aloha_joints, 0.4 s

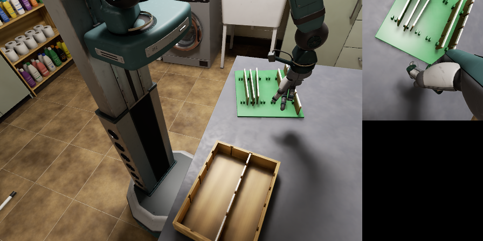R joints -25 56 100 22 -76, 489 173 124, 14 -58 -80, -14 79 -60, 0, tips 52 66 103, 21 54 126, 5 40 64. Torso joints 876. Base. Camera 557 -426 671, -45 51 -73, 82 56 -11
[-0.445, 0.975, 1.754, 0.387, -1.323, 0.00, 0.052, 0.066, 0.103, 0.021, 0.054, 0.126, 0.005, 0.040, 0.064, 0.876, 0.000, 0.000, 0.000]

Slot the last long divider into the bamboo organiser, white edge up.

[-0.659, 1.092, 1.464, 0.563, -1.187, 0.00, 0.053, 0.065, 0.104, 0.020, 0.055, 0.125, 0.005, 0.040, 0.064, 0.876, 0.000, 0.000, 0.000]
